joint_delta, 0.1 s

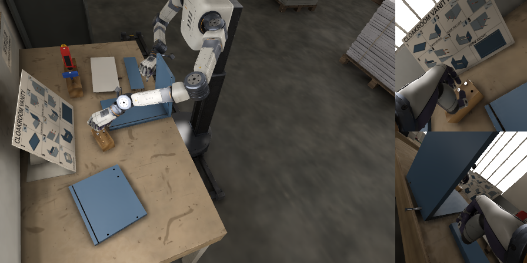R joints 17 34 -72 123 -16 -40 48, 367 49 915, 33 34 -88, 61 64 47, 0, tips 21 44 80, 17 47 124, 6 44 75, -10 41 66, -23 39 60. L joints 65 55 -90 76 47 -27 50, 677 373 924, 17 -6 -98, -99 -3 -16, 9, tips 17 -30 106, 18 -64 108, 6 -43 74, -10 -40 66, -22 -39 60. Torso joints 811. Base. Camera 654 1202 1888, -35 -55 -76, -92 36 16

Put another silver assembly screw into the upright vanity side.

R499499500500499499500500t501501500i500501501m500499500r500500501l500500500 L527439493432533430472500t500500500i500500500m500499499r500500500l500500500 B500500500
